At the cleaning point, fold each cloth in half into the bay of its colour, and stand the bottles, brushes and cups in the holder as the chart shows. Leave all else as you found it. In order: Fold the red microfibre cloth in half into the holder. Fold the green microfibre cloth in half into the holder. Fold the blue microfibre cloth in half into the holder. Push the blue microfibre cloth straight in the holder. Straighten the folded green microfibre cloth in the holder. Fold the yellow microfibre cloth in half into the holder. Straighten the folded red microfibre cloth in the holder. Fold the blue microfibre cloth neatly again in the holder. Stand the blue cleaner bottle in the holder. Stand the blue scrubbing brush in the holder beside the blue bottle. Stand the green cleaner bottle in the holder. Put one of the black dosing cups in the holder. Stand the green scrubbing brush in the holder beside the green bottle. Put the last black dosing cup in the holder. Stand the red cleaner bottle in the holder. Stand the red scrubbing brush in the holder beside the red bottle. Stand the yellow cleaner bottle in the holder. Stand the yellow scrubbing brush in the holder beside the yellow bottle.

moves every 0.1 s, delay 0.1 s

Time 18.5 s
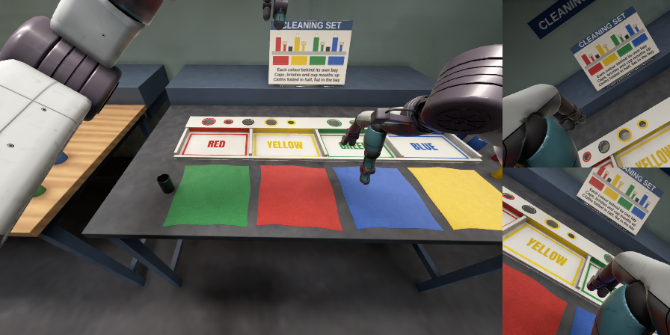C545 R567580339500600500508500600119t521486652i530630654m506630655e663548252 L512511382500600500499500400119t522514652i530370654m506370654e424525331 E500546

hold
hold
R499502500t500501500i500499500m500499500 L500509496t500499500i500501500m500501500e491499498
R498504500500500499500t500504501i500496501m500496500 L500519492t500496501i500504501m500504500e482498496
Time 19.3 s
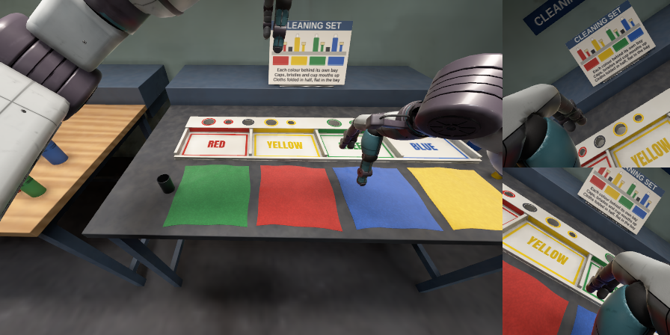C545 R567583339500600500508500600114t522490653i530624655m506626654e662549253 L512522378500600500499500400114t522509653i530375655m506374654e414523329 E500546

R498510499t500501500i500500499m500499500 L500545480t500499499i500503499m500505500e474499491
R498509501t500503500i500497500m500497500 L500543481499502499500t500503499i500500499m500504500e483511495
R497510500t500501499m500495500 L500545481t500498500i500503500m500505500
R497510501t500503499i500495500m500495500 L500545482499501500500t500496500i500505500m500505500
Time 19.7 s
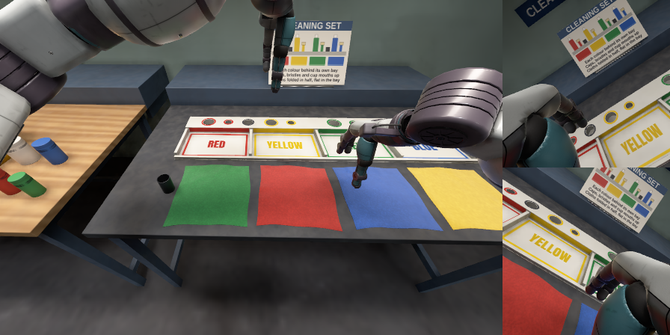C545 R566586339500600500508500600107t522496654i530622655m506624654e662551253 L512537371500600501498501400104t522503654i530380655m506377655e403521325 E500546

R497510500t500503500i500496500m500495500 L501545481m500504500
R498510500t500504500i500496500m500495500 L501545481500501500500i500504500m500505500e492524498
R498510499t500505500i500496500m500495500 L500544481t499497500i500504500m500505500e490523497
R498510500i500496500m500495500 L500543481500501500500t499497500i500505500m500505500e492523497
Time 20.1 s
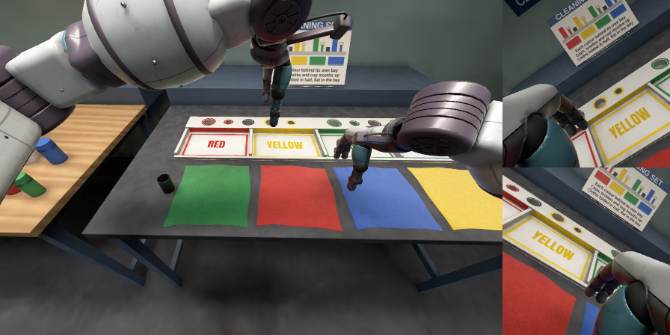C545 R565591339500600500508500600096t522499653i530616655m506616654e662552254 L512558362500600500496500400094t522499654i530386655m506383655e400532325 E500546

R497510500t500504500i500496500m500495500 L500544481499502500500t500497500m500505500e494525497
R497510500t500505500i500496500m500495500 L501545481t500496500i500504500m500505500e495525497
R498510500i500496500m500495500 L501545481i500505500m500505500e496525497
R498510500500501500500t500504500i500496500m500495500 L500544481500501500500t500496500m500505500e496525496
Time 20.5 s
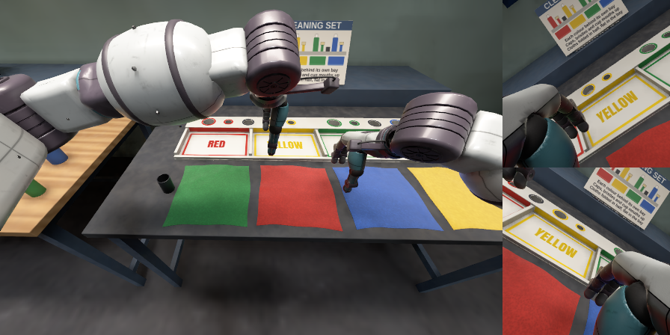C545 R564594339500600500508500600086t522505653i530611655m506610654e661554254 L512575354500600500494500400085t521496654i530391655m506390655e397541323 E500546

R498510500t500504500i500496500m500495500 L500544481t500494500i500505500m500505500e495526495
R497509500t500506500i500495500m500495500 L500543481500501500500t500491500i500505500m500505500e497524495
R498508501t500504500i500495500m500495500 L501536484t500491500i500505500m500505500e498520496
R498507500t500504500i500495500m500495500 L501526489500501500500t500497500i500504500m500505500e498515497
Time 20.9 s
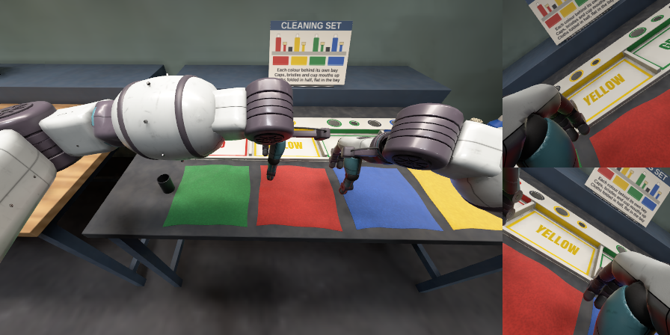C545 R563598339500600500509500600075t522510653i530606655m506604654e661556254 L512593347500600500493500400073t521489654i530397655m506396655e396551322 E500546

Rt500504500i500495500 L501514494t500497500
Lt500497500i500503500
Rt500505500i500497500m500498500 Lt501489499i500508499m500503499
Rt500512499i500492499m500495499 Lt500500499i501500500m500501500
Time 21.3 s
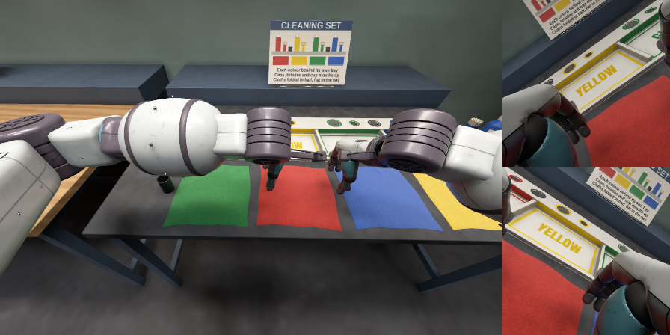C545 R562600339500600500508500600065t522515653i529600655m506600655e661557255 L513600344500600500492500400063t521484654i530401655m506400655e395556321 E500546

Rt500501500i501500500m499500500 Lt500502500i500498500
R500503500i500502500m500501500 L500503500m500499500
R500507500 L499507500
R500514500m500501500 L499514500
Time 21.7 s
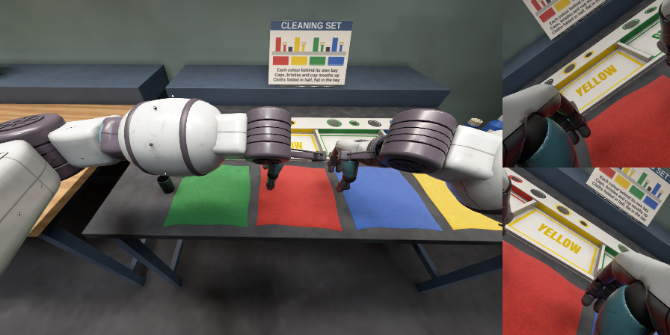C545 R562600339500600500508500600058t522519653i530598655m506598654e661557255 L513601344500600500492500400061t521483653i530402655m506401655e395556321 E500546

R499521500501499500500 L500520500
R499526500 L500525499501500500500e499512497
R500527499e501505496 L500526499e498513496
R500523499501500500500 L500523499e498511497
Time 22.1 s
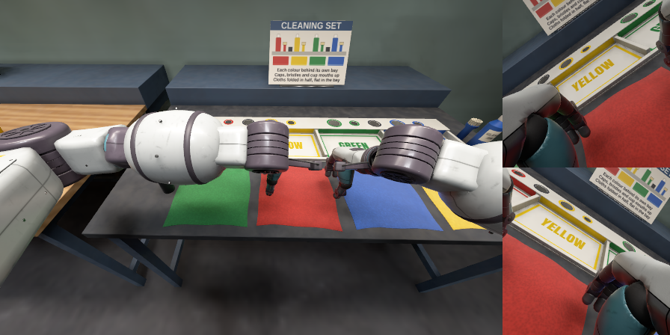C545 R562608339501600501508499600062t522517653i530599655m506599654e661559253 L512608344500600501492501400062t521484653i530401655m506401654e395560320 E500546

R500518500 L500518500e499510497
R499512500 L500512500e499506498
hold
hold
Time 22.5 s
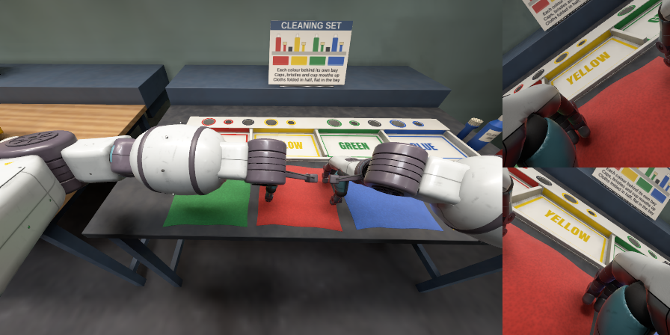C545 R562616339501600501508498600062t522517653i530599655m506599654e661561253 L512615344500600501492501400062t521484653i530401655m506401654e395564319 E500546

hold
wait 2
R501501500 L500501500
R501503500 L500503500
R500504500 L500504500
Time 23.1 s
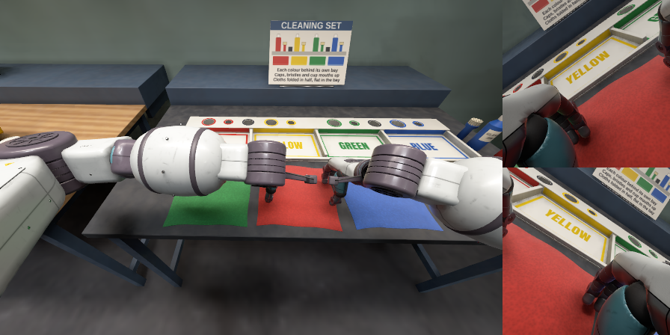C545 R562616339501600502508498600062t522517653i530599655m506599654e661561252 L512616343500600501492501400062t521484653i530401655m506401654e395564319 E500546

R499503500 L500503500
R500503500 L500503500
R500503500 L500503500
R500503500 L500503500
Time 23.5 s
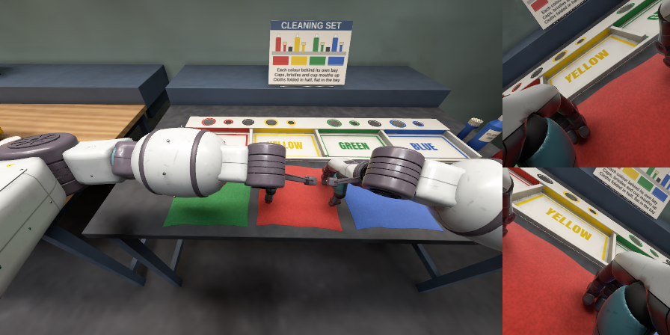C545 R562617339501600502508498600062t522517653i530599655m506599654e660561252 L512617343500600501492501400062t521484653i530401655m506401654e395565318 E500546

R500503500 L500503500
R500503500 L500504500
R500503500 L500503500
L500502500
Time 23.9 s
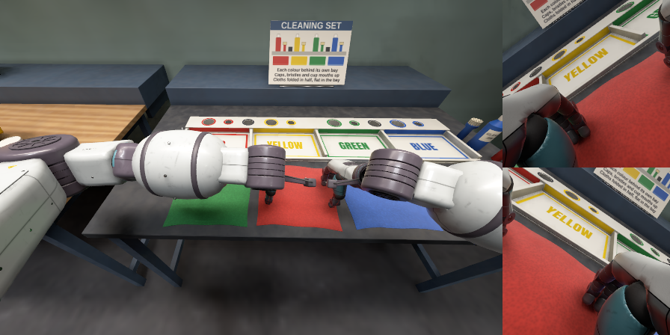C545 R562619339501600501508498600062t522517653i530599655m506599654e660562252 L512618343500600501492501400062t521484653i530401655m506401654e395565318 E500546

hold
hold
L500502500501500500500
R500502501
R500503501
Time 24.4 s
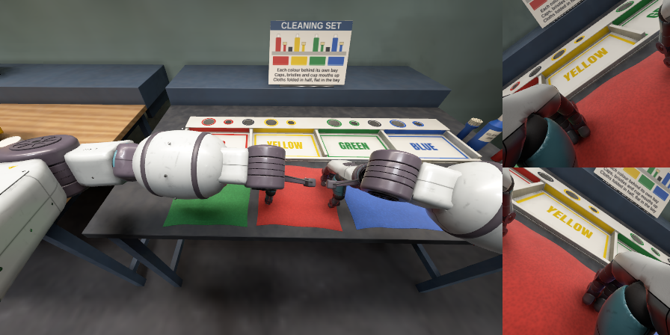C545 R562619339501600502508498600062t522517653i530599655m506599654e660562252 L512619344500600501492501400062t521484653i530401655m506401654e395566318 E500546

R500504500 L499503500
R500504500 Lt500499499
hold
R500503500t500499500
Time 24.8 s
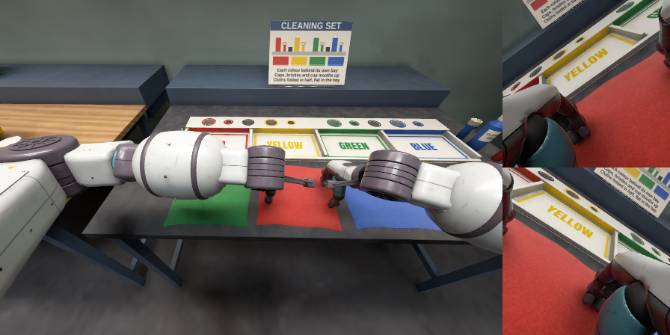C545 R562620339501600501508499600062t521517653i530599655m506599654e660562253 L512619344500600501492501400062t522483653i530401655m506401654e394566318 E500546

R501503500501500500500 L500503501
hold
Lt500499501
L500503500
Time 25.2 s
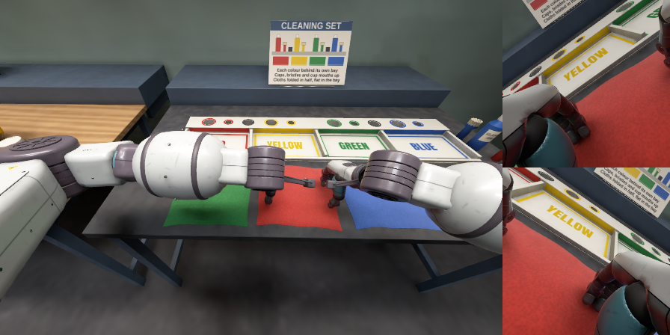C545 R562620339500600501508498600062t522517653i530599655m506599654e660562252 L512619344500600501492501400062t522484653i530401655m506401654e395566318 E500546

hold
Rt500501500
Rt500505500i500496500m500498500 Lt500492500i500505500m500502500
Rt500501500i500499500m500499500 Lt501485498i500510499m500505499
Rt500504500i500498500m500499500 Lt501480497i500512498m500507499
Rt500512499i500493499m500496499 L500503502t502472495i500515498m500509499
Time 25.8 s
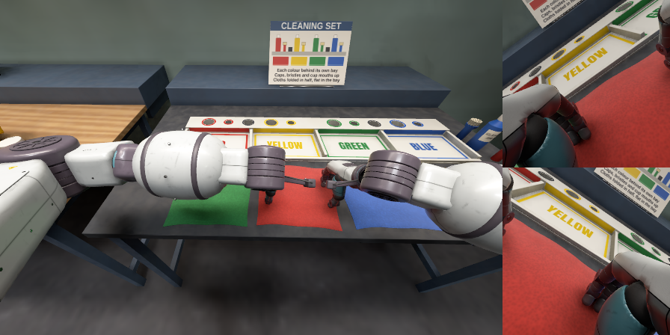C545 R562620339500600501508499600059t522518653i529597655m506598654e660562253 L512619343500600501492501400053t521479653i530408654m506404654e395566318 E500546

Rt500503500i500497500m500497500 Lt501481496m500508499
Rt500507500i500496500 Lt500493499i500505500m500506500
Rt501518498i500492499m500495500 L500502500t499503502m500505501
Rt500503500i500499500m500500501 L500503500t499506503i500498501
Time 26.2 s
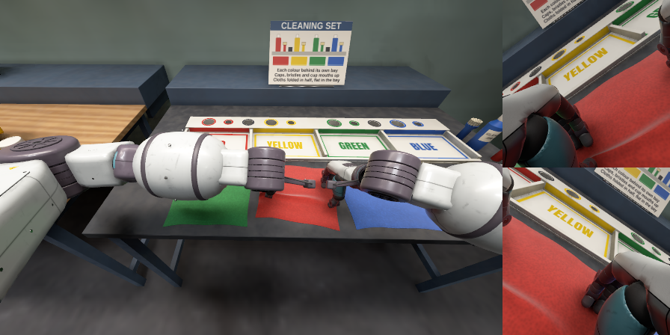C545 R562620339500600501508499600054t521519653i529593654m506595654e660562252 L512619344500600502492502400022t523458649i530420653m506413653e395566318 E500546

Ri500503500 Lt499505502
Rt500495500m500502500 L500504500t499504501i500499501m500502500
R500503501 Lt499505501i500499501
Rt500501500i500499500m500498499
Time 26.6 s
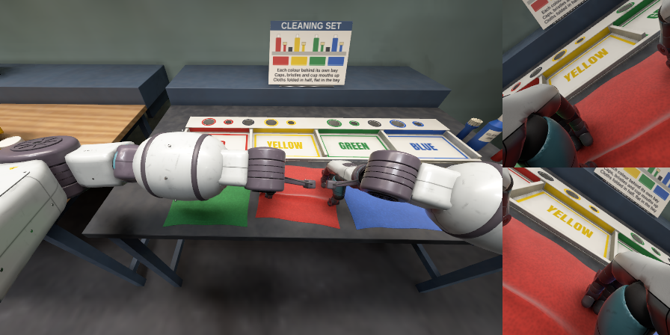C545 R562620339501600502508498600050t522524653i529594654m506595655e660562252 L512619344500600502492502400025t522462651i530418654m506414654e395566318 E500546

Rt500506500i500495500m500497500 L500503500t499509502i500495501m500498501
Rt501513499i500491499m500495499 Lt499513502i500492501m500495501
Rt501517498i500490499m500494499 Lt499514502i500490501m500494501
R501504501t500498500i500503500m500501500 Lt499515501i500492500m499494500
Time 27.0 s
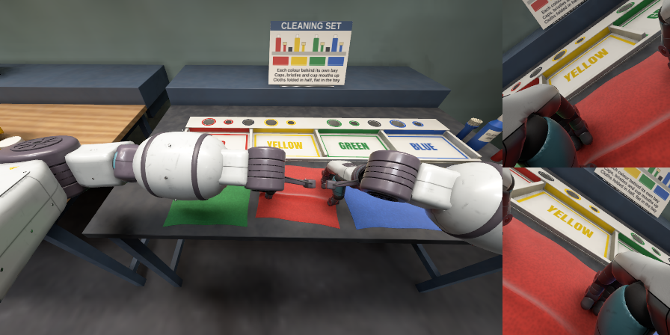C545 R562620339501600501508499600041t521527653i529588654m506591654e660563253 L513619344500600502492502400032t522465652i529413655m506412654e395566318 E500546

Ri500506501 Lt500515501i500493499m499495500
Rt500488501 Lt500515501m499496500
R500503500t499488502 Lt500514502i501496500
Rt500495501 Lt500504502i500502501m500502501
